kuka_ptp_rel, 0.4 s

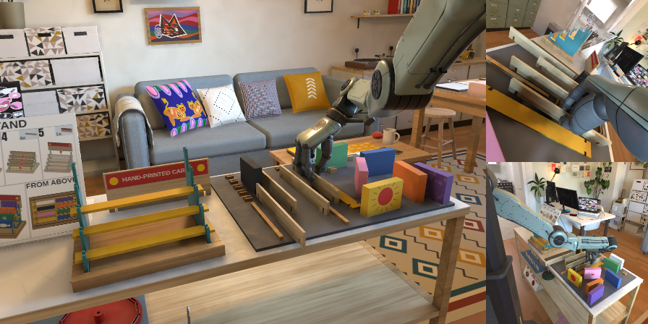R joints 79 44 40 39 -96 -108, 316 -547 42, 5 3 -100, 88 48 6, 1, tips 20 45 148, 31 65 150, 8 66 150, -13 48 74. Torso joints 674. Base. Camera 277 491 469, 21 -91 -35, -98 -22 -4

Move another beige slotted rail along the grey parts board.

PTP_REL {A1 0.01, A2 -0.49, A3 2.32, A4 0.14, A5 -1.42, A6 1.14}
GRIP(0.0)
SET_ring({ring_x 0.0, ring_y 1.5, ring_z -3.4})
